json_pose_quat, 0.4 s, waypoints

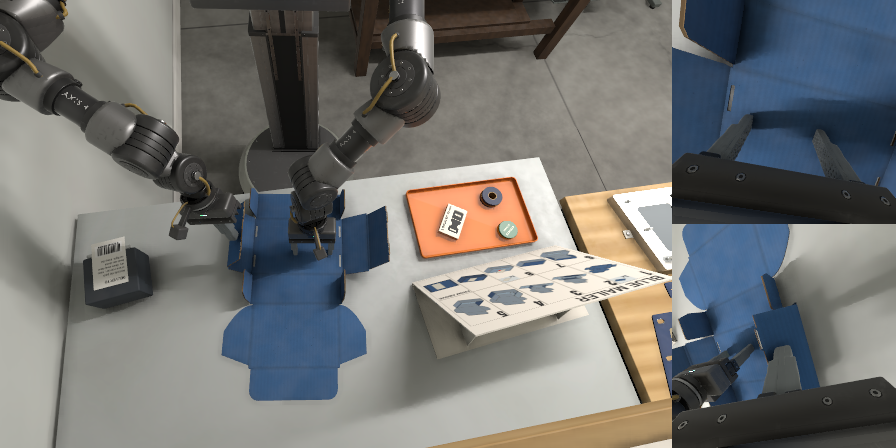R 592 -97 129, 26 27 -93, -8 -95 -30, 0. L 598 87 17, 21 0 -98, -1 -100 0, 80. Base. Camera 862 101 910, -35 5 -94, 2 100 4
{"right": {"position": [0.592, -0.097, 0.129], "rotation": [0.145, -0.980, 0.060, -0.125], "gripper": 0.000}, "left": {"position": [0.598, 0.087, 0.017], "rotation": [0.000, 0.994, -0.005, 0.106], "gripper": 0.080}, "base": [0.000, 0.000, 0.000]}

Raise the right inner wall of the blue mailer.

{"right": {"position": [0.593, -0.052, 0.135], "rotation": [0.110, -0.986, 0.018, -0.126]}, "left": {"position": [0.598, 0.087, 0.008], "rotation": [0.001, 0.994, -0.006, 0.106]}}
